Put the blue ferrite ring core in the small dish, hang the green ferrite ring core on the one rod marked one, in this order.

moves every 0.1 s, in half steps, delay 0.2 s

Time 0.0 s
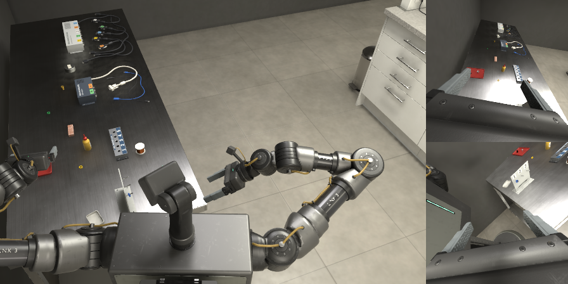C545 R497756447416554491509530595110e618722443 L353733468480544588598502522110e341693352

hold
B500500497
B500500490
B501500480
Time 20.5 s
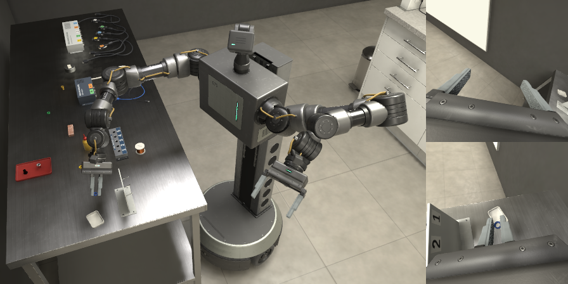C545 R388801472497570429405475479015e397745583 L544733413446544428421502561110e641694479

R499540490498514480500
R501518494499506492500
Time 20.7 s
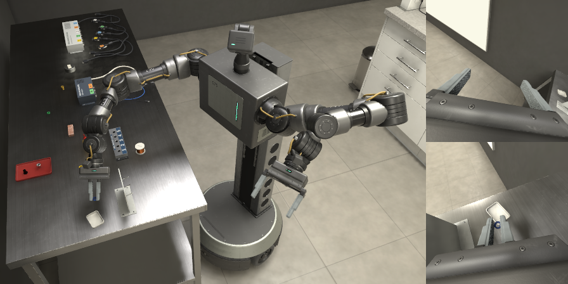C545 R385809472501570428401491490015e397752582 L544733413446544428421502561110e641694479

R500502496
hold
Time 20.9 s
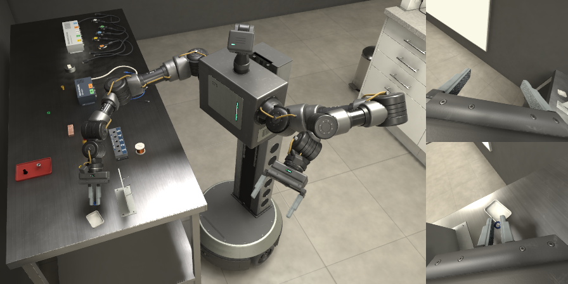C545 R385814471503569427400500496015e398756581 L544733413446544428421502561110e641694479

R500500500
hold
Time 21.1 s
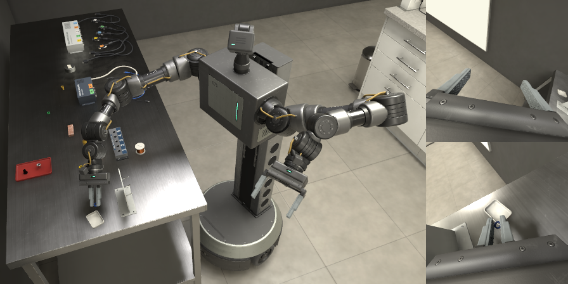C545 R385814470503568427400500496015e399757581 L544733413446544428421502561110e641694479

hold
R500508480
R502518460
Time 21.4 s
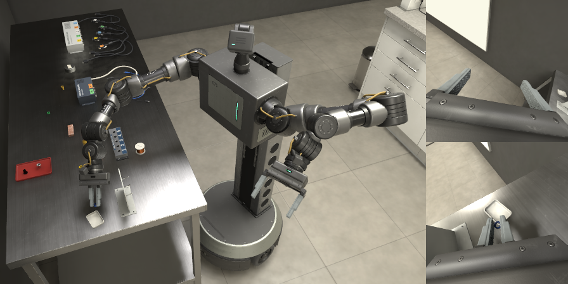C545 R385814470503568427400500496015e399757581 L544733413446544428421502561110e641694479

R503528444
R501530446
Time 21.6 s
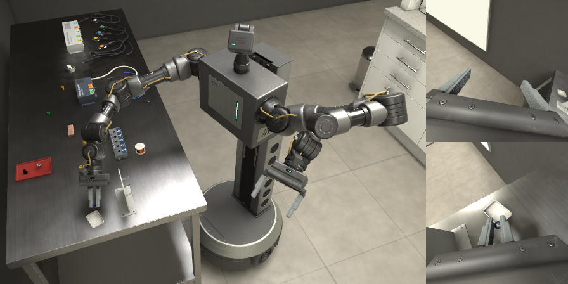C545 R385815468503568427400500496015e399757580 L544733413446544428421502561110e641694479

R501528462
R500524480
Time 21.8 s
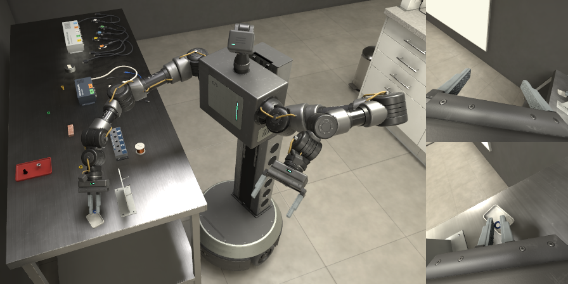C545 R385818463503568427400500496015e403758573 L544733413446544428420502561110e641694479

R501518494
hold
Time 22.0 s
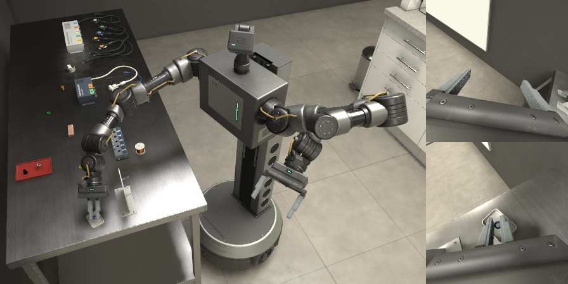C545 R386821459503569427400500496015e406759567 L544734413446544428420502561110e641694479

R500502500
hold
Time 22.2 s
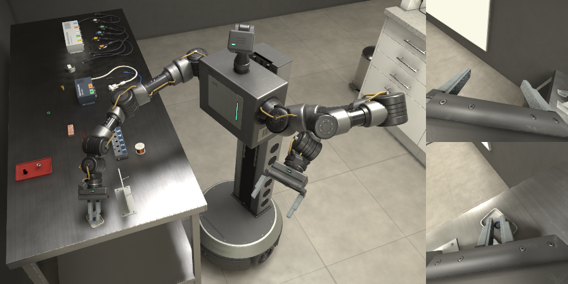C545 R386822459503568427400500496015e408760566 L544733413446544428421502561110e641694479

hold
hold
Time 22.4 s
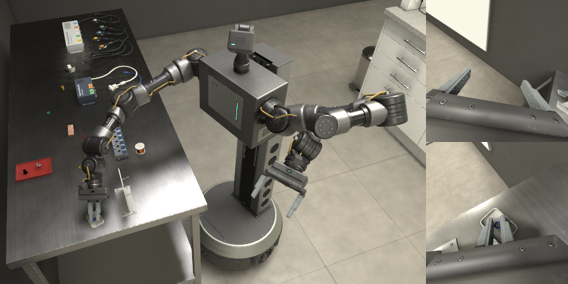C545 R385823459503568427400500496015e408760566 L544733413446544428421502561110e641694479

R500500500500500500510
R500500500500500500506
hold
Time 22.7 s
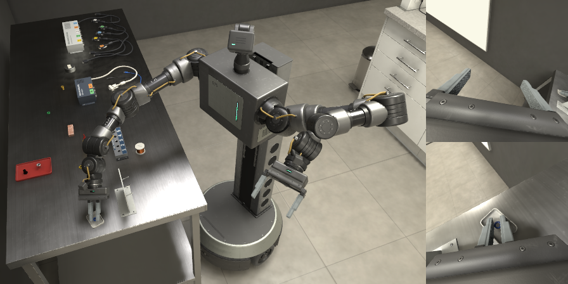C545 R385823459503568427400500496015e408760566 L544733413446544428421502561110e641694479

hold
hold
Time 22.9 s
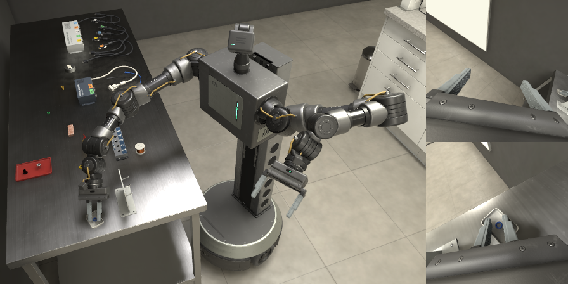C545 R386822459503568427400500496024e408760566 L544733413446544428421502561110e641694479

hold
hold
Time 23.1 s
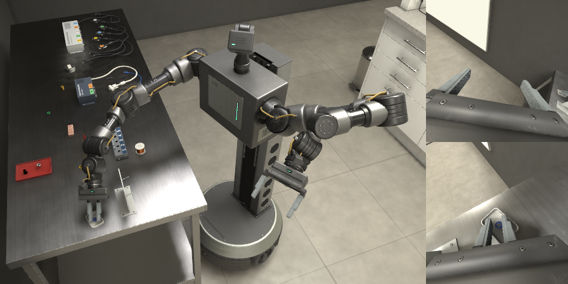C545 R386823459503568427400500496021e408760566 L544733413446544428421502561110e641694479

hold
R500484500
R496466504500502500500
R480450520504510498500
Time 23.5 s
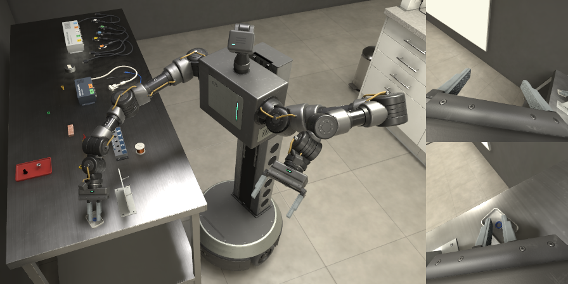C545 R386823459503568427400500496021e408760566 L544733413446544428421502561110e641694479

R464450543508518497500
R447456576510524495500
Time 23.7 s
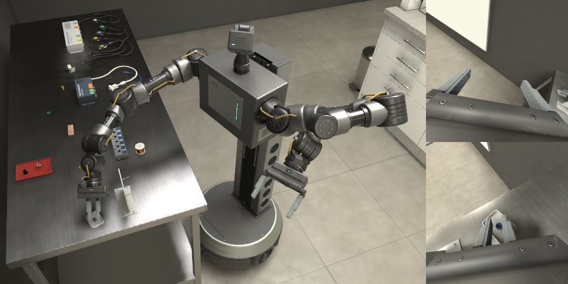C545 R385819459502568427400500497021e407759566 L544734413446544428421502561110e641694479

R437464599510528495500
R430474614510532497500
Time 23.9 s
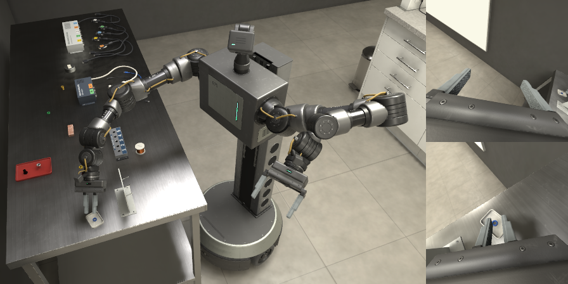C545 R381814464498571429400501504021e404755570 L544734413446544428421502561110e641694479

R431476618510532497500
R433482621510534497500
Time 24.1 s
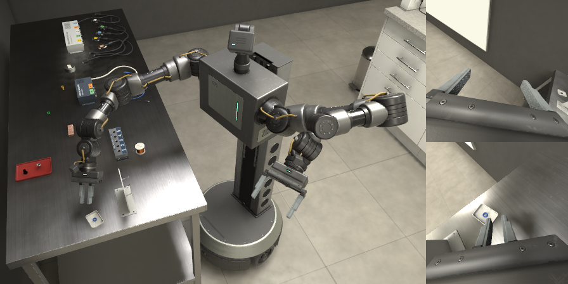C545 R375810474492573432401503514021e399753578 L544734413446544428421502561110e641694479

R435482621510534497500
R435486623508534497500
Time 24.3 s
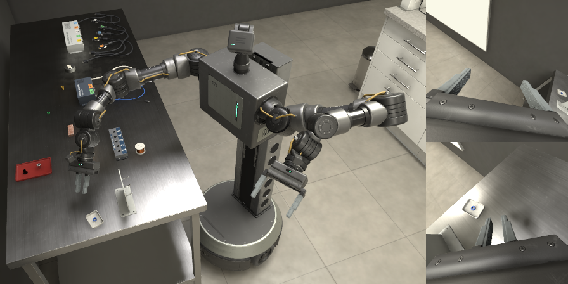C545 R368808486485576436403503525021e395751587 L544733413446544428421502561110e641694479

R435486625508534499500
R435490625506534499500
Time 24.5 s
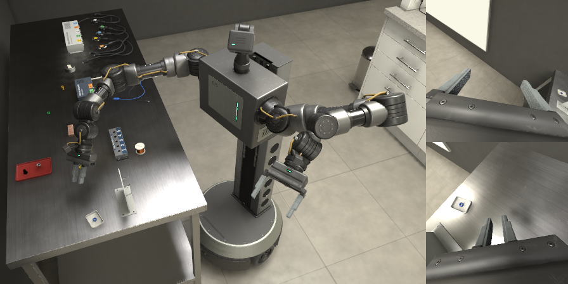C545 R362807497479578441407503537021e393749596 L544733413446544428421502561110e641694479

R437490623506534501500
R439492623506534501500
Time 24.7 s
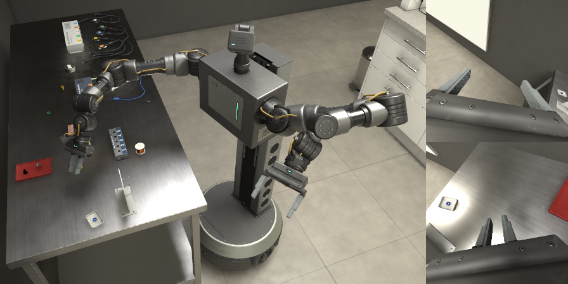C545 R355805510472579445412502547021e391748605 L544733413446544428421502561110e641694479

R439492623504536500500
R439494625504536500500e503488577
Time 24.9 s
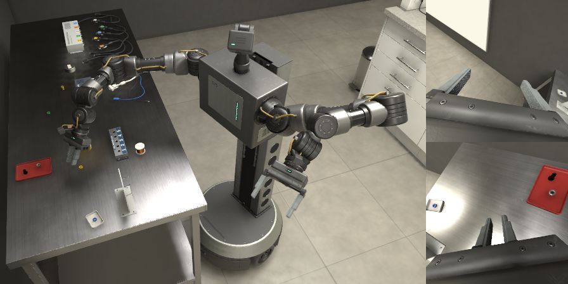C545 R349805522466580450418501557021e390747613 L544733413446544428421502561110e641694479

R439494627504536502500e505486575
R440496627502534504500e509488575
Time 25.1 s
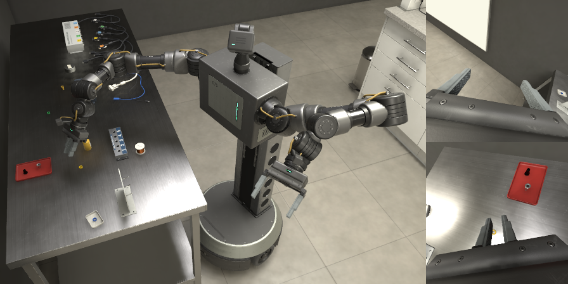C545 R343804534460580455425500567021e390746621 L544733413446544428421502561110e641694479

R440498627502534504500
R441496625500534504500
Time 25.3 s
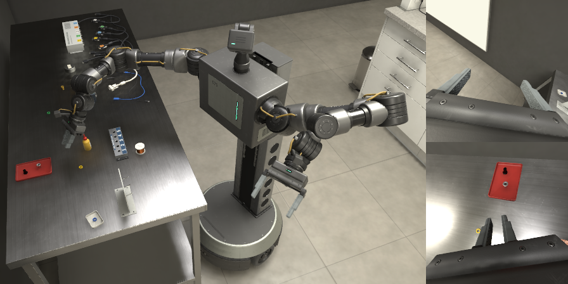C545 R337803546455580461434499575021e391745628 L544734413446544428421502561110e641693478

R441498625499536506500
R440502627499536508500
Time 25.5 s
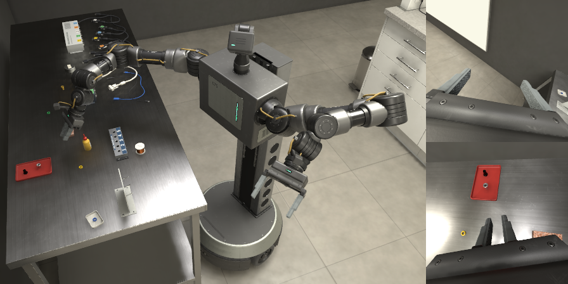C545 R331803559450580467443498582021e392744636 L544733413446544428421502561110e641694479

R440504627499534508500
R440506627499534508500
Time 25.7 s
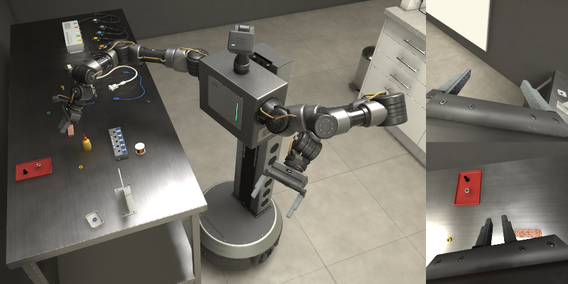C545 R326803571444578473453497588021e394744642 L544733413446544428421502561110e641694479

R442510627497534510500
R443514625497534510500
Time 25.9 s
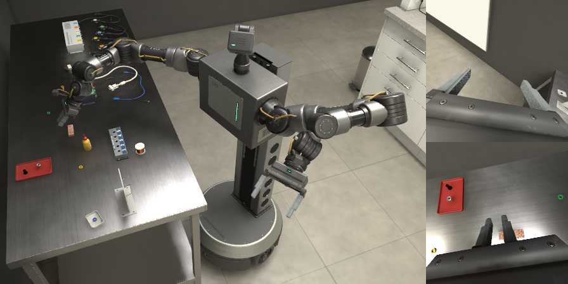C545 R320803583440577479464497593021e395745648 L544733413446544428421502561110e641694479

R443518625497532512500
R443524617495532512500
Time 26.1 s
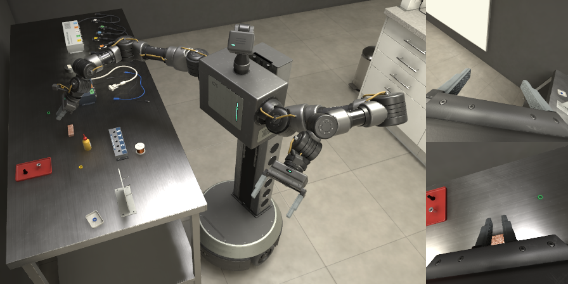C545 R314804596435575486475497597021e397746653 L544733413446544428421502561110e641694479

R444532609495530512500e510510519
R448540584495526512500
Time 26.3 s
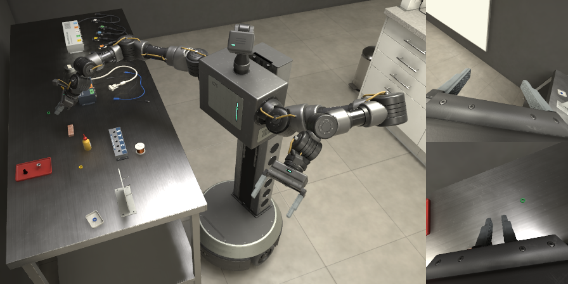C545 R309806608431572492485497599021e399747657 L544733413446544428421502561110e641694479

R457542556497520510500
R474532526499512506500
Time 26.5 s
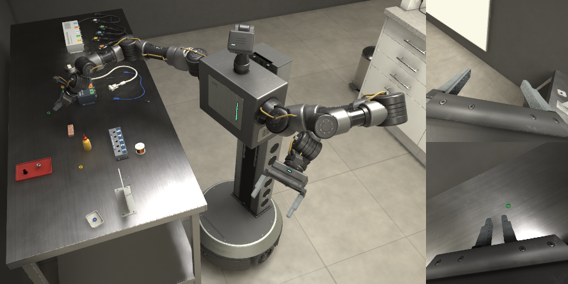C545 R303809618428570498496499600021e400748659 L544733413446544428421502561110e641694479

R487516507
R496504500500502502500
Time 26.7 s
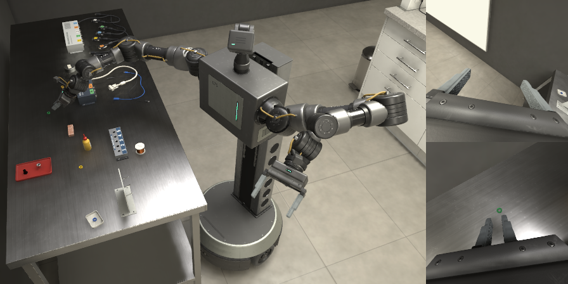C545 R299814623426568502502500600021e400750658 L544733413446544428421502561110e641694479

hold
hold
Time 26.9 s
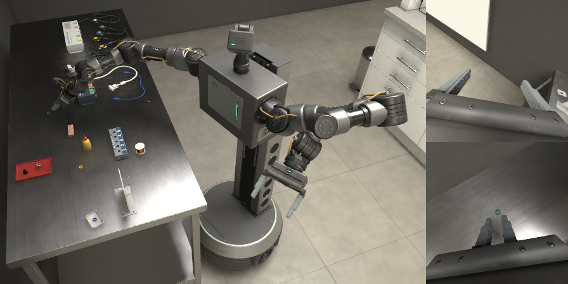C545 R298815624426567503503499600021e400751657 L544733413446544428421502561110e641694479

hold
R480510500500500500511
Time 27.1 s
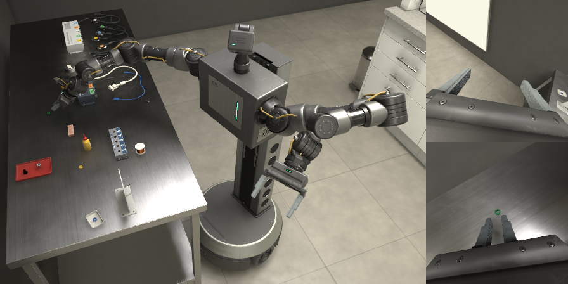C545 R298815624426567503504500600021e400751657 L544733413446544428421502561110e641694479

R460520502
R447530503
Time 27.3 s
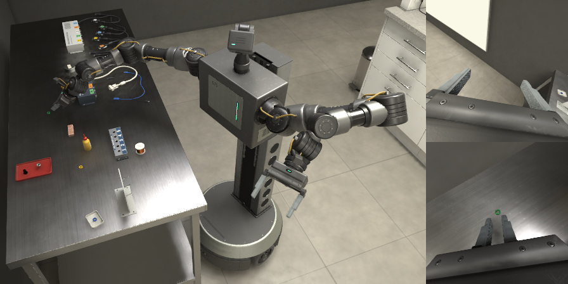C545 R298815624426567503504500600021e400751657 L544733413446544428421502561110e641694479

R449532504
R462530503
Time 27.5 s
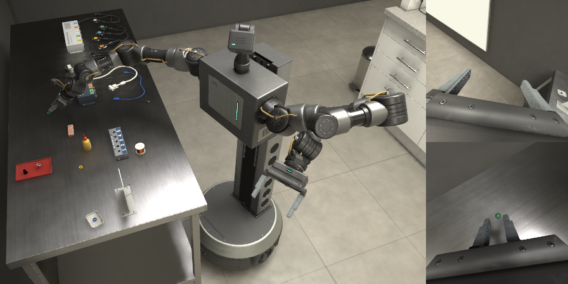C545 R293817624426567503504500600032e398752653 L544733413446544428421502561110e641694479

R480524502
R494516501
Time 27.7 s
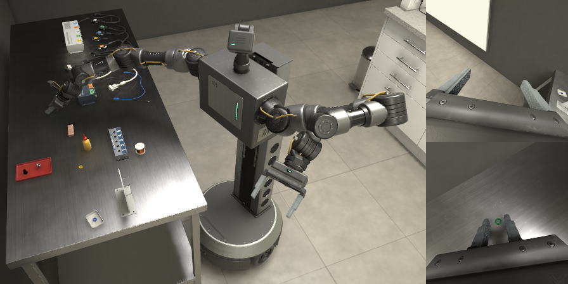C545 R289821624426567503504500600032e396755647 L544733413446544428421502561110e641694479

R498508500
hold
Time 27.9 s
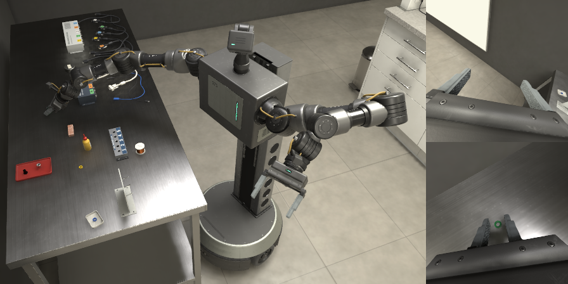C545 R287823625426567503504500600032e395757643 L544733413446544428421502561110e641694479

hold
hold
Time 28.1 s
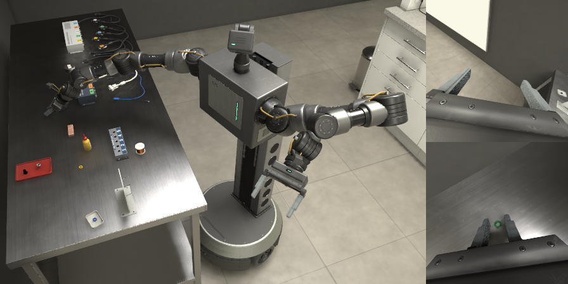C545 R287823624426567503504500600032e395757642 L544733413446544428421502561110e641694479

R500500500500500500468
hold
hold
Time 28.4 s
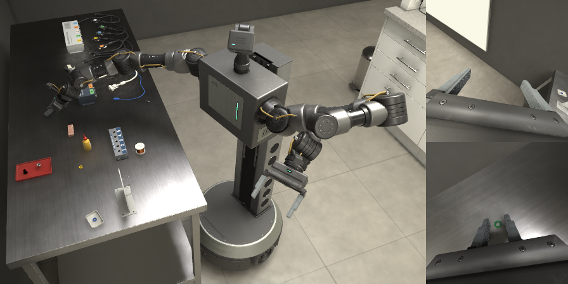C545 R287823624426567503504500600032e395758642 L544733413446544428421502561110e641694479

hold
hold
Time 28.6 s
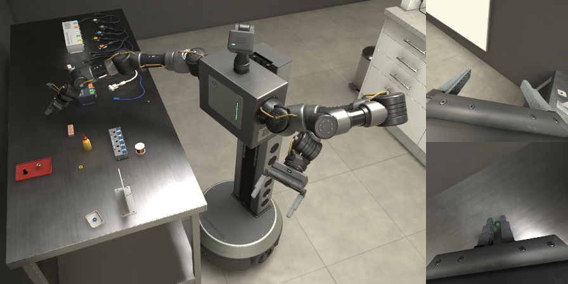C545 R287823624426567503504500600015e395758642 L544733413446544428421502561110e641694479

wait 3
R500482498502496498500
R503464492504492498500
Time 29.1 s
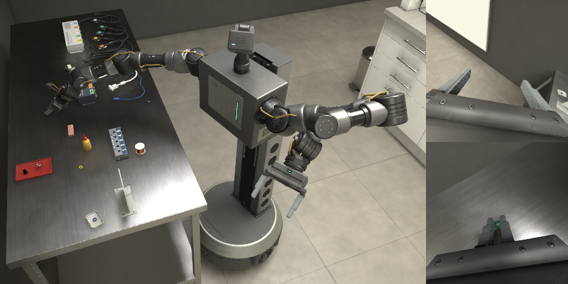C545 R287823624426567503504500600015e395758642 L544733413446544428421502561110e641694479

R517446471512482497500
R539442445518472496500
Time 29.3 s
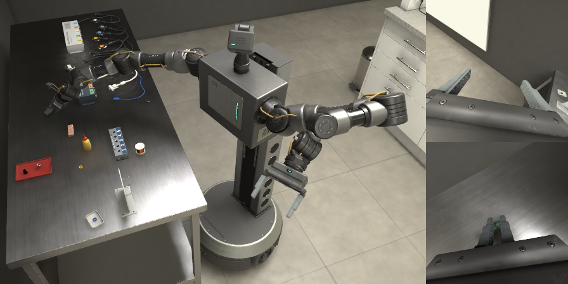C545 R287822624426567502502499600015e395757642 L544733413446544428421502561110e641694479

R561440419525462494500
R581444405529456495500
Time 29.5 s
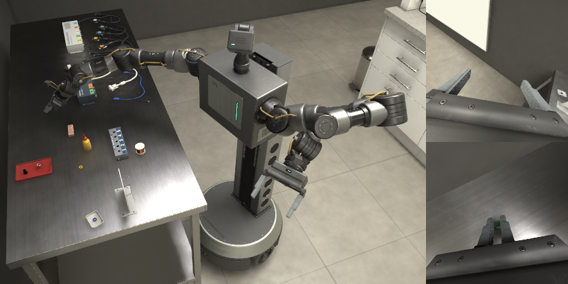C545 R289817621427568500495494600015e395754644 L544733413446544428421502561110e641694479

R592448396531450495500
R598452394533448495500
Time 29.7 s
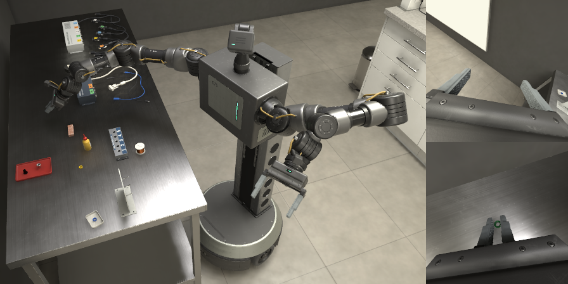C545 R295811613428569497482486597016e396750648 L544733413446544428420502561110e641694479

R600456392530448497500
R602460393530448499500e495468490
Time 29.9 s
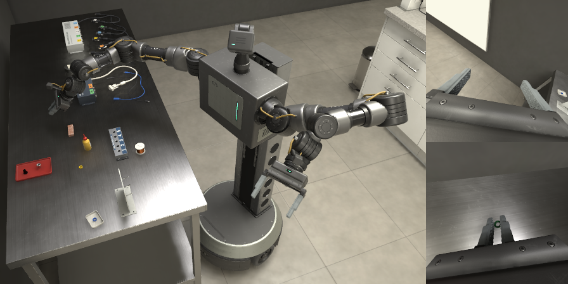C545 R304806603430571492466477591015e397746651 L544733413446544428420502561110e641694479

R602462395530448499500
R604464395530448501500
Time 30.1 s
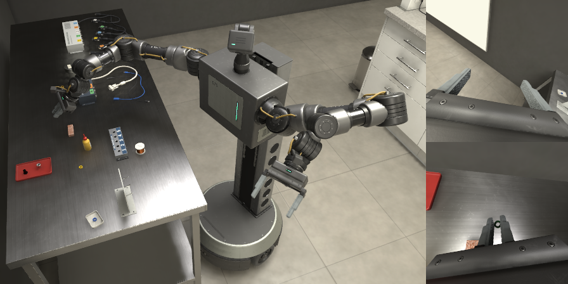C545 R314801592432572487451468581015e397744652 L544733413446544428420502561110e641694479

R606466393528448502500
R606468395528448502500
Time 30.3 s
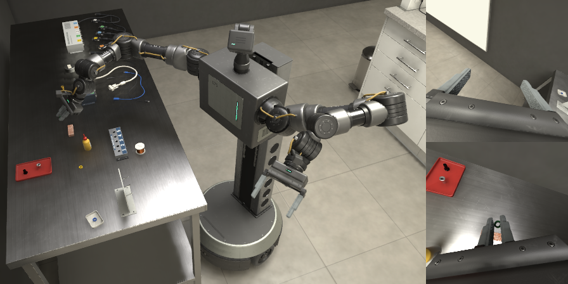C545 R324798583434573483438460568015e396740650 L544733413446544428420502561110e641693479

R606470395526448504500
R608472395526446504500e486466434
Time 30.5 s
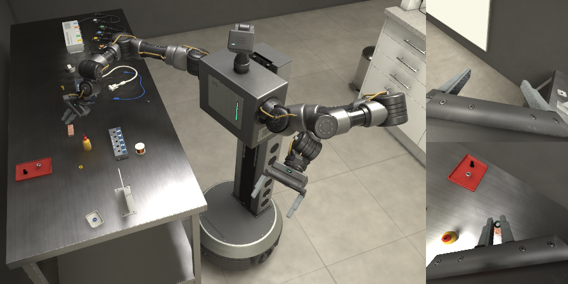C545 R334794572436574479429454552015e395738647 L544733413446544428420502561110e641694479

R610474395526446506500e488450427
R610476395525446508500e493432419
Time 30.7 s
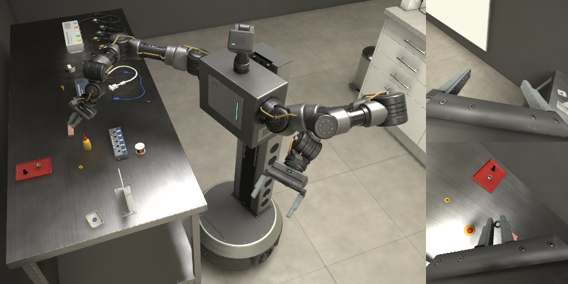C545 R344792562439575474422448535015e394736642 L544733413446544428420502561110e641694479

R612478395523446510500e498428411
R611480399523446512500e504430408
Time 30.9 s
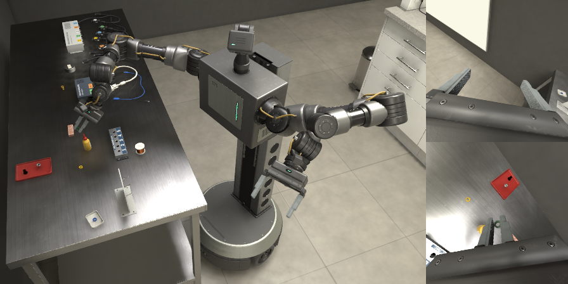C545 R355789552442576470418444516015e392732635 L544733413446544428420502561110e641694479

R611482399521446512500e509442404
R609486401521446512500e515448399
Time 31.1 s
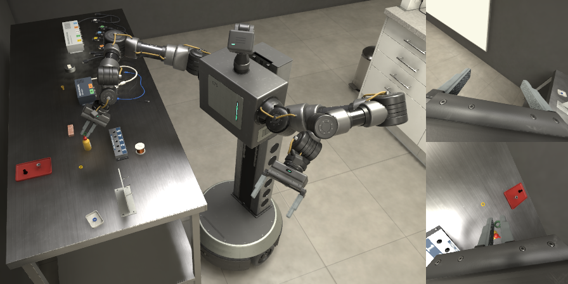C545 R365787542445576466420441496015e392725627 L544733413446544428420502561110e641694479

R609488399519446514500e524446394
R609490401519446516500e530452392
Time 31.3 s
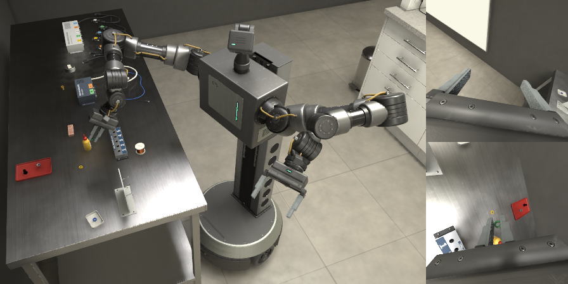C545 R376785533448577462425438478015e393719617 L544734413446544428420502561110e641694479

R611494401517446518500e532466392
R609500401517446518500
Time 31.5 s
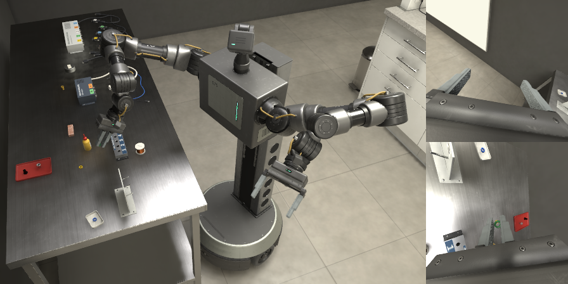C545 R386784523452577458434436461015e395714607 L544733413446544428420502561110e641694479

R607506401514448519500
R607514401514448519500
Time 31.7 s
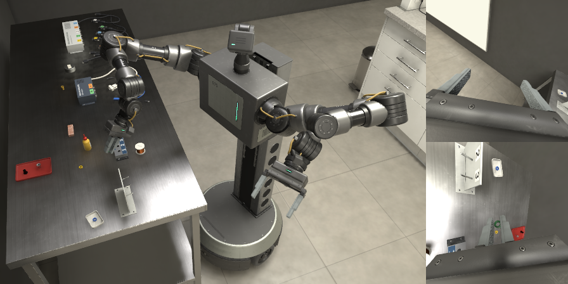C545 R397784513455576454446436446015e398710596 L544733413446544428420502561110e641694479

R607522401512446521500
R601532403512446523500e547518402
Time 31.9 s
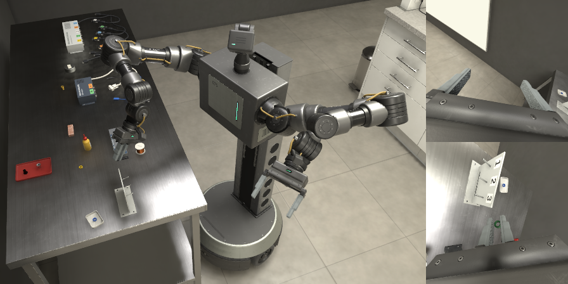C545 R408785504459576450461436434015e401709586 L544733413446544428420502561110e641693479

R588548411510450523500e542530413
R571560424508456521500e535544427
